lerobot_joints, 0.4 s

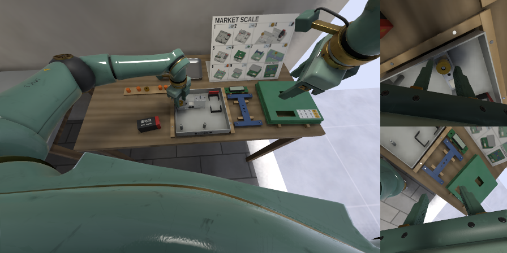R joints 100 55 -78 130 -137 116 -34, 425 -209 310, 34 0 -94, 88 -34 32, 62. L joints 76 28 -89 87 -138 97 97, 495 129 65, 0 1 -100, 91 -41 0, 40. Torso joints 351. Base. Camera 123 12 566, 44 8 -90, 19 -98 0
{"right_j1.pos": 100.4, "right_j2.pos": 54.5, "right_j3.pos": -78.3, "right_j4.pos": 130.3, "right_j5.pos": -136.6, "right_j6.pos": 116.3, "right_j7.pos": -34.2, "right_grip.pos": 56, "left_j1.pos": 75.8, "left_j2.pos": 27.7, "left_j3.pos": -89.1, "left_j4.pos": 87.1, "left_j5.pos": -137.6, "left_j6.pos": 96.8, "left_j7.pos": 97.0, "left_grip.pos": 37, "t1.pos": 350.7, "forward.pos": 0.0, "left.pos": 0.0, "turn_left.pos": 0.0}

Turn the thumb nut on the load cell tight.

{"right_j1.pos": 100.4, "right_j2.pos": 54.5, "right_j3.pos": -78.3, "right_j4.pos": 130.3, "right_j5.pos": -136.6, "right_j6.pos": 116.3, "right_j7.pos": -34.2, "right_grip.pos": 56, "left_j1.pos": 76.5, "left_j2.pos": 27.7, "left_j3.pos": -90.2, "left_j4.pos": 87.0, "left_j5.pos": -136.5, "left_j6.pos": 95.9, "left_j7.pos": 91.2, "left_grip.pos": 17, "t1.pos": 350.7, "forward.pos": 0.0, "left.pos": 0.0, "turn_left.pos": 0.0}
